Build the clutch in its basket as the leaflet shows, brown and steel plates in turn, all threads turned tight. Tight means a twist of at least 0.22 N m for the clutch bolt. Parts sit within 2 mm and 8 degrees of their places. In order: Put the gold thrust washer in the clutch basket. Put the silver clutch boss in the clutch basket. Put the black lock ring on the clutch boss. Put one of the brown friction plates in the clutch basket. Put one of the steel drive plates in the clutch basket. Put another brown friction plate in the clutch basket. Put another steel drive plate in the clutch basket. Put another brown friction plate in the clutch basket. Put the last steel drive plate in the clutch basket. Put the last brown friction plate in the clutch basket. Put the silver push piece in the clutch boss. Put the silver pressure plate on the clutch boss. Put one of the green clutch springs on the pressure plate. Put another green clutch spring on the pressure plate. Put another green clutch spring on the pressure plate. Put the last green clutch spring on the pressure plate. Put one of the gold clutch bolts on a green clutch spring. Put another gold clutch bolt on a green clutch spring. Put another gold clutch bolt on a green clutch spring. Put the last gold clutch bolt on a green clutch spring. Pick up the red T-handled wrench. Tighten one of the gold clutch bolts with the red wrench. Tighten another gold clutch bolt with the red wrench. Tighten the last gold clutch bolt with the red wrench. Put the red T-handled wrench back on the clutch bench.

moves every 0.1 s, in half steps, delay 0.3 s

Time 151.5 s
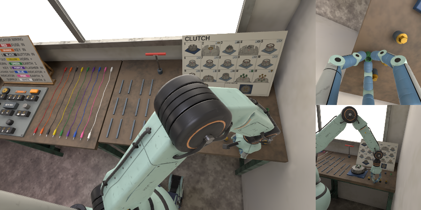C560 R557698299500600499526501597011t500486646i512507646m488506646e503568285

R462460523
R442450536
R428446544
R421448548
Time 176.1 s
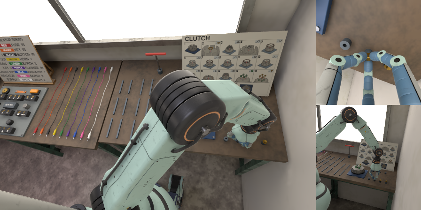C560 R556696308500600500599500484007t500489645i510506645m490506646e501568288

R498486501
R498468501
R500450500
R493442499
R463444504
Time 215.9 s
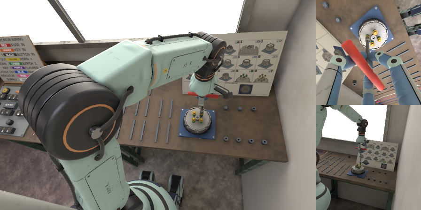C560 R518648336500600500404500472005t500488646i508504647m492505647e464546279

R501500502500600500500
R501500502500612500500
R501500502500616500500
R501500502500616500500
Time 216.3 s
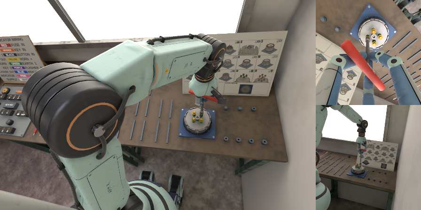C560 R518649336500600499400500509004t500488646i508504647m492505647e464547280

R501500502500618500500t500511494i486492492m513491492
R503500501500616500500
R503500501500616500500
R503500501502616499500
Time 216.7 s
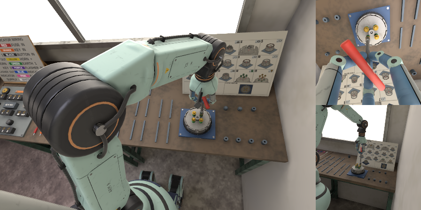C560 R518649336500600499442501582004t500488646i508504647m492505647e465547280

R503500501502616499500
R502500499500616500500
R502500499500616500500
R502500499500616500500
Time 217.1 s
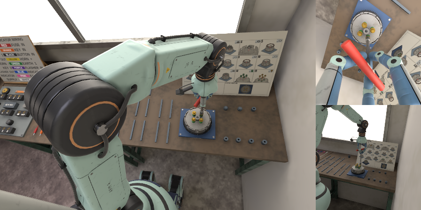C560 R519649336500600500525500597005t500488646i508504647m492505647e465547280

R502500499501616502500
R502500499501616502500
R501500497500616500500
R499500498500616500500
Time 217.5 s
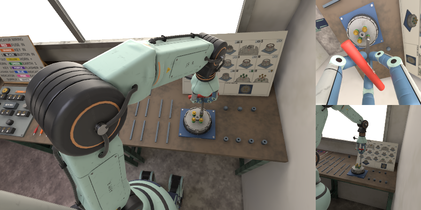C560 R519649336500600499590500543005t500488646i508504647m492505647e465547280

R499500498500616500500
R499500498500614500500
R499500498500616500500
R499500498500618500500
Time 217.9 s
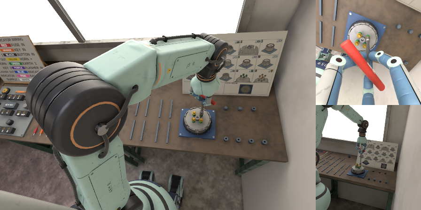C560 R519649336500600500591500458005t500488646i508504647m492505647e465547280

R499500498500616500500
R497500499500614500500
R497500499500612500500
R497500499500592500500
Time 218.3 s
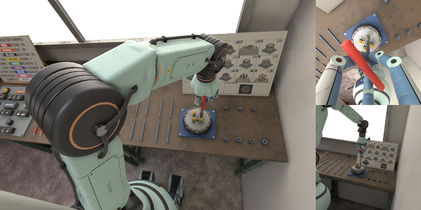C560 R519649335500600499527500404005t500488646i508504647m492505647e465547280

R498498501500566500500
R498488501500536500500
R500480500500510500500
R500482500500486500500
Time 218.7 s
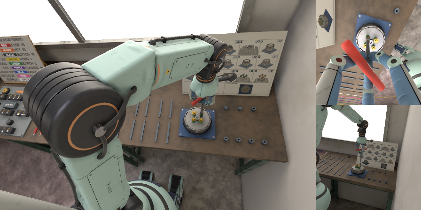C560 R519649335500600499460499408005t500488646i508504647m492505647e465547280

R500494500500464500500
R503500501500432500500
R503500501500404500500
R502500499500390500500
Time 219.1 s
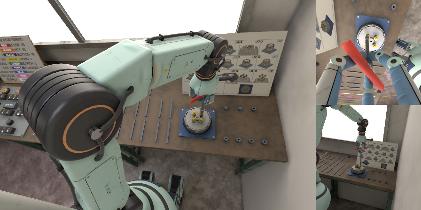C560 R519646335500600499453499412005t500488646i508504647m491505647e464546279

R502500499500388500500
R503500501500390500500
R501498502500390500500
R501498502500390500500
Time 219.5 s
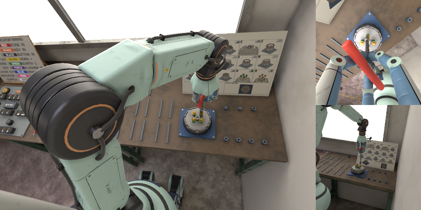C560 R519647335500600499522499403005t500488646i508504647m491505647e464547279

R501498502500388500500
R501500502500388500500
R499500503500390500500
R498500501500390500500
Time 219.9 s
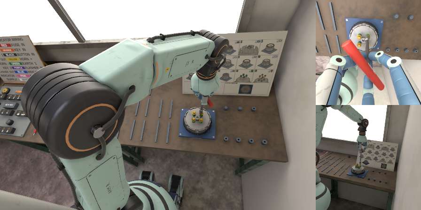C560 R519647336500600499587500451005t500488646i508504647m491505647e464547279

R498498501500388500500
R498498501500388500500
R499500503500388500500
R498500501498390501500
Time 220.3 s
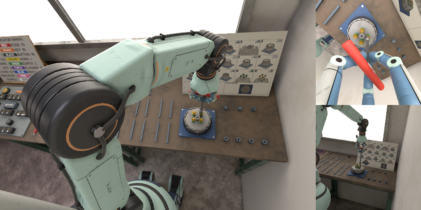C560 R519647336500600499595500531005t500488646i508504647m491505647e464547279

R498498501498390501500
R498498501500388500500
R497500499500390500500
R497500499500388500500
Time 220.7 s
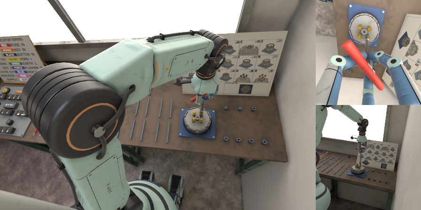C560 R519647336500600499550501587005t500488646i508504647m491505647e464547280

R499498498500388500500
R499498498500388500500
R499500498500388500500
R499500498499388498500
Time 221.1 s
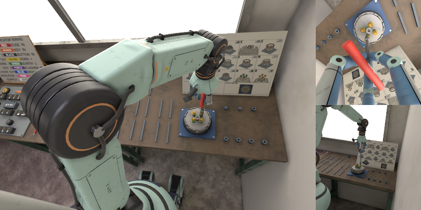C560 R518647336500600500459500591005t500488646i508504647m491505647e464547279

R499500498499392498500
R499498498500412500500
R500498500500438500500
R500498500500466500500
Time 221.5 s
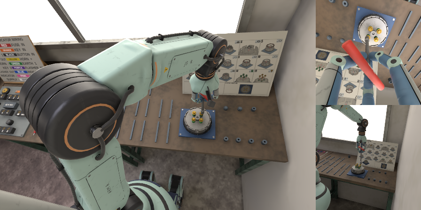C560 R518647336500600499405500531005t500488646i508504647m491505647e464547279

R500500500500488500500
hold
hold
R497500499500500500500
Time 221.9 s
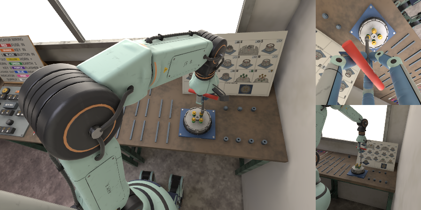C560 R518647336500600499400500492005t500488646i508504647m491505647e464546279

R495502498500498500500
R495502498
hold
R500506500
R500512500500502500500
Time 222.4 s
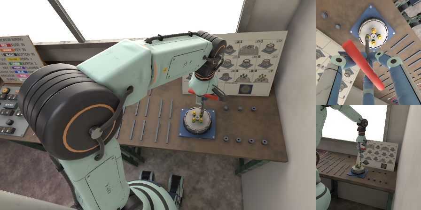C560 R518647336500600499400500491005t500488646i508504647m491505647e464546279

R500510500500514500500
R501506502500532500500
R501502502500564500500
R502500504500594500500
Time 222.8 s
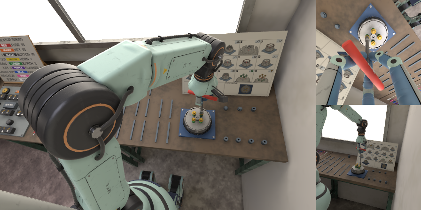C560 R518649336500600499400500492005t500488646i508504647m491505647e464547279

R504500503500610500500
R504500503500612500500
R503500501500612500500
R503500501500612500500
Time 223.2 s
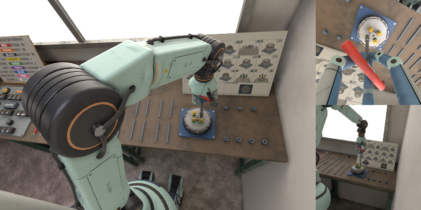C560 R518649336500600499407500537004t500488646i508504647m492505647e464547280

R503500501502612499500
R503500501502612499500
R502500499500612500500
R502500499500614500500
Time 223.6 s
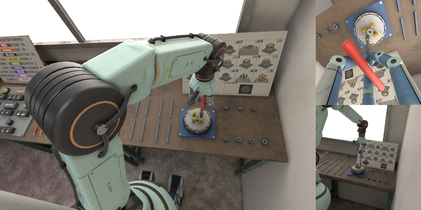C560 R518649336500600499465501594005t500488646i508504647m492505647e465547280

R502500499500612500500
R502500499500612500500
R502500499501612502500
R502500499501612502500
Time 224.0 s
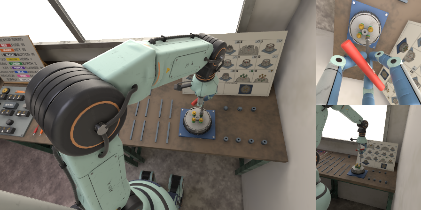C560 R519650336500600499546500589005t500488646i508504647m492505647e465547280

R501500497500612500500
R501500497500612500500
R499500498500612500500
R499500498500614500500
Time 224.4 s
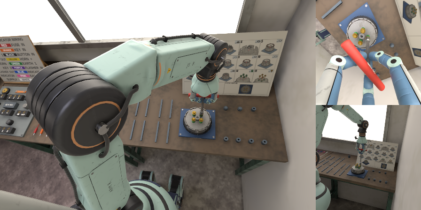C560 R519650336500600500594500535005t500488646i508504647m492505647e465547280

R499500498500612500500
R499500498500612500500
R499500498500612500500
R499500498500612500500
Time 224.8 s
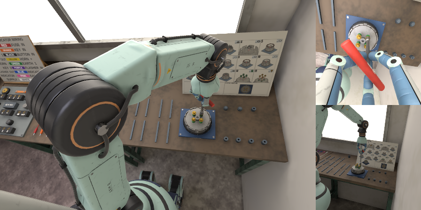C560 R519650336500600499583500444005t500488646i508504647m492505647e465547280

R497500499500612500500
R497500499500610500500
R498500501500588500500
R498498501500564500500
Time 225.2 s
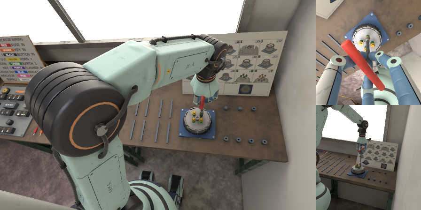C560 R519650335500600499514499401005t500488646i508504647m492505647e465547280

R500488500500534500500
R500478500502508499500
R500482500502484499500
R500494500500464500500
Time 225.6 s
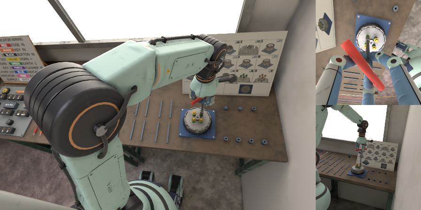C560 R519650335500600499450499413005t500488646i508504647m492505647e465547280

R503500501500432500500i487491491m513491491
R503500501500404500500
R502500499500392500500
R502500499500390500500
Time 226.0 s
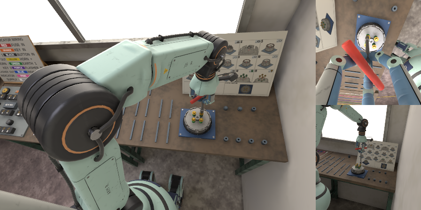C560 R519647335500600500453500412005t500488646i508504647m491505647e464546279

R503498501500390500500
R501498502500390500500
R501500502500388500500
R501500502500388500500
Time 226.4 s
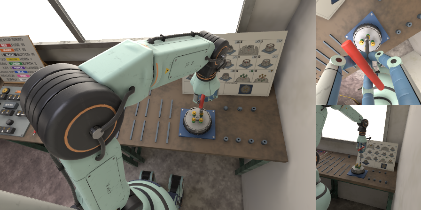C560 R519647335500600500532500405004t500488646i508504647m491504647e464547279

R501498502500388500500
R499498503500388500500
R498500501500388500500
R498500501500388500500
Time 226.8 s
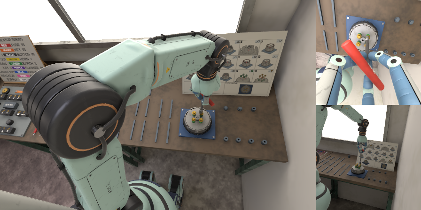C560 R519647336500600499592500460004t500488646i508504647m491504647e465547280

R498498501500388500500
R499498503500388500500
R498500501500390500500
R498500501500388500500
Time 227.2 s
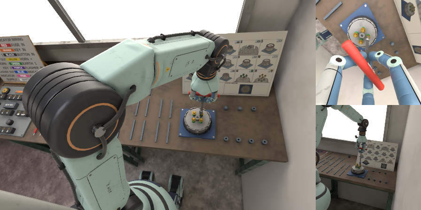C560 R519647336500600499591500541004t500488646i508504647m491504647e465547280

R497498499500390500500
R497498499500390500500
R497500499500388500500
R497500499499388498500
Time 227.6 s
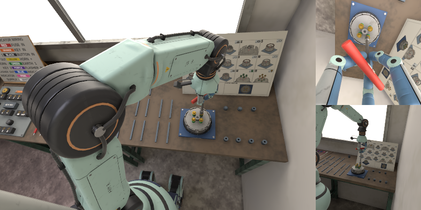C560 R519647336500600500530500595004t500488646i508504647m491504647e465547280

R499500498499390498500
R499498498500388500500
R499498498500388500500
R499498498500394500500
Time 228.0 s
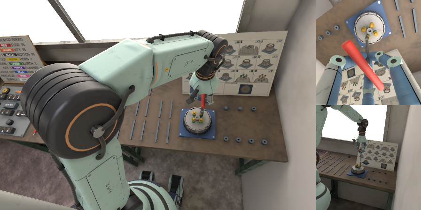C560 R518647336500600500459500591004t500488646i508504647m491504647e464547279

R500500500500412500500
R502500499500436500500
R502500499499466498500
hold
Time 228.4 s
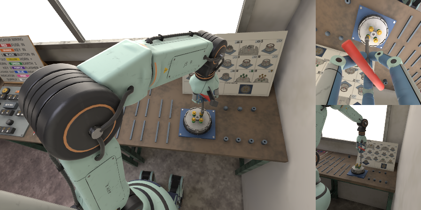C560 R518647336500600500403500522004t500488646i508504647m491504647e464546279

hold
R496500500
R493502499
R495502498501500502500
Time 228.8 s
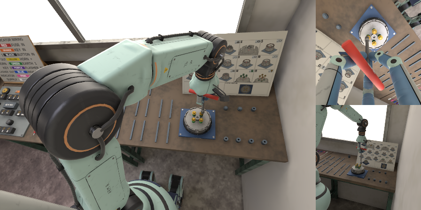C560 R518647336500600499400500492004t500488646i508504647m491504647e464546279

R497502499
R500506500
R500512500500502500500
R500510500500514500500
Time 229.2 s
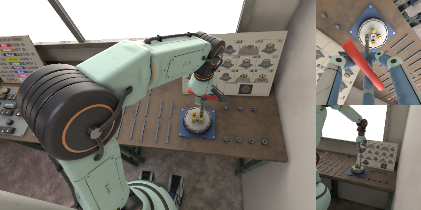C560 R517647336500600500400500492004t500488646i508504647m491504647e464546279

R501506502500532500500
R502502504500564500500
R502500504500594500500
R504500503500608500500
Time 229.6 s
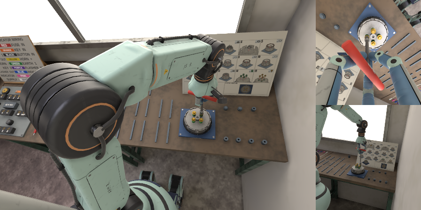C560 R517649336500600500400500496004t500488646i508504647m491504647e464547280

R504500503500612500500
R503500501500614500500
R503500501500614500500
R503500501500612500500
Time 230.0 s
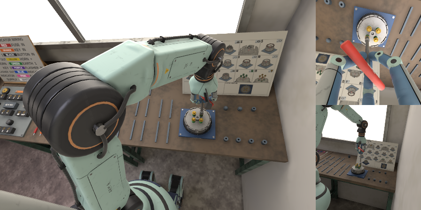C560 R518650336500600500417500555004t500488646i508504647m492504647e465547280

R503500501500610500500
R502500499500612500500
R504500498500612500500
R504500498500612500500
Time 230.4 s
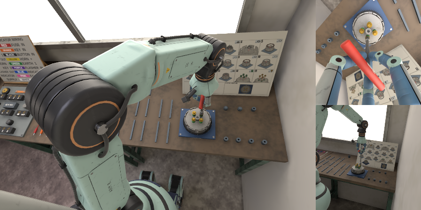C560 R519650337500600500486500599004t500488646i508504647m492504647e465547280

R502500499500612500500
R502500499500612500500
R502500499500612500500
R501500497500610500500
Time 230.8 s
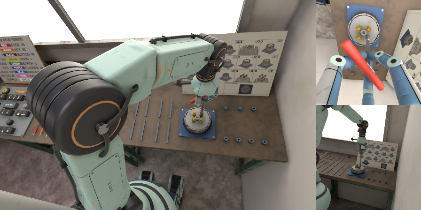C560 R519650336500600499564501577004t500488646i508504647m492504647e465547281

R499500498502610499500
R499500498502612499500
R499500498501612502500
R499500498501612502500
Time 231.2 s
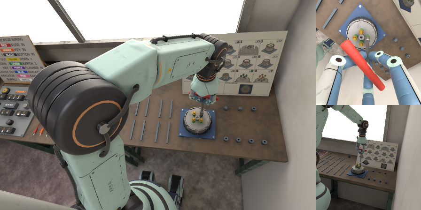C560 R520650336500600499600500503004t500488646i508504647m492504647e466547281

R499500498500612500500
R498500496500612500500
R497500499500612500500
R497500499500612500500
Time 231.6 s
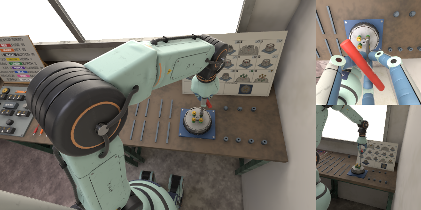C560 R519650336500600500570500428004t500488646i508504647m492504647e465547280

R497500499500608500500
R498500501500590500500
R498498501500564500500
R500488500500534500500
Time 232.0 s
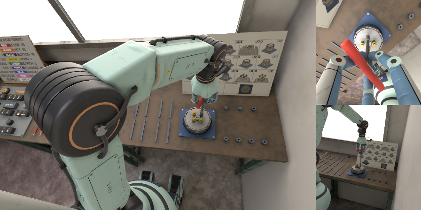C560 R519650335500600500493500400004t500488646i508504647m492504647e465547280

R500480500500508500500
R500482500500484500500
R500492500500464500500
R503500501500432500500
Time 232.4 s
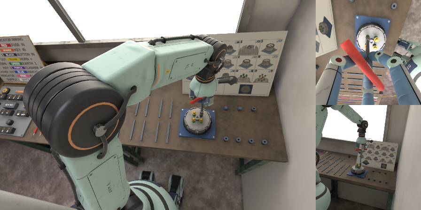C560 R519649335500600499446499416005t500488646i508504647m492504647e465547280

R503502501500404500500
R502500499500392500500
R502498499500390500500
R503498501500388500500t500512494i487492492m512492492
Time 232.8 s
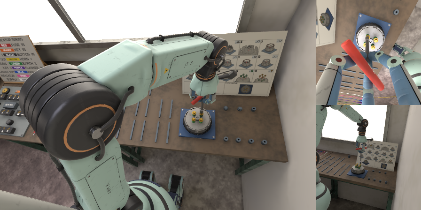C560 R519647335500600499472499404004t500488646i508504647m492504647e464547279

R501500502500388500500
R501500502500388500500
R501498502500390500500
R501498502500388500500
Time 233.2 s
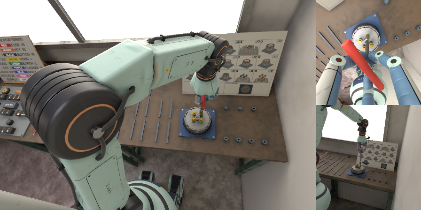C560 R519647335500600499551499414004t500488646i508504647m492504647e464547279

R499500503500388500500
R499500503500388500500
R499498503500388500500
R498498501500388500500
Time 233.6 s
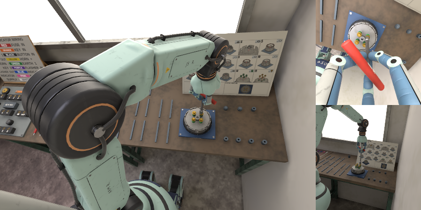C560 R519647336500600499598500480005t500488646i508504647m491504647e465547279

R498500501500390500500
R498500501500390500500
R498498501498388501500
R497498499497390499500
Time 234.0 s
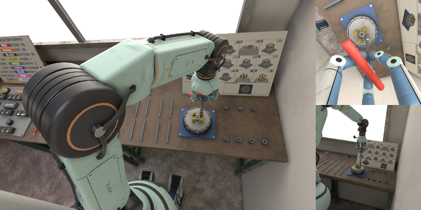C560 R519647336500600500580500560005t500488646i508504647m491504647e465547280

R497500499500388500500
R497500499500388500500
R497498499500388500500
R497498499500390500500
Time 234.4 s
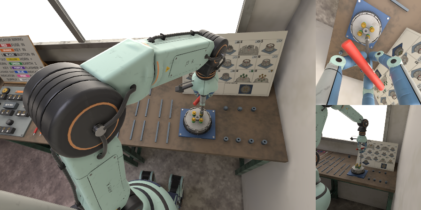C560 R519647336500600499510501599005t500488646i508504647m491504647e465547280

R499498498500388500500
R499500498500388500500
R499500498500392500500
R501500497500412500500
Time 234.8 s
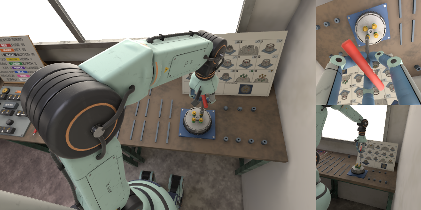C560 R518647336500600499433500575005t500488646i508504647m491504647e464547279

R501498497500436500500
R500498500500466500500
hold
hold
